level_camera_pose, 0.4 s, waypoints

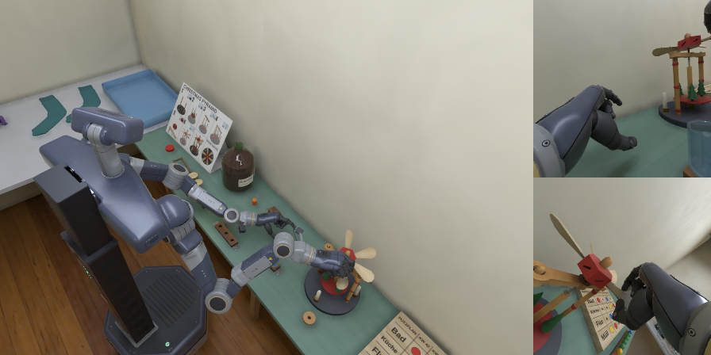R 330 1060 560, 58 76 -31, 80 -60 2, 9, tips 18 29 107, 18 62 108, 7 45 64, -10 42 58, -22 41 52. L 160 1227 834, 74 59 -33, -67 64 -37, 48, tips 15 -4 125, 15 -90 126, 6 -44 74, -10 -40 66, -21 -39 59. Base. Camera 1304, 5 73 68, 100 -6 0
R582765390558576469580440502009t500500500i500500500m500500500r500500500l500500500 L540807459574559467433564463048t500500500i500500500m500500500r500500500l500500500 B500500500

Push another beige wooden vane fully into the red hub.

R583765391558576469580440502000t500502498i500494497l500499500
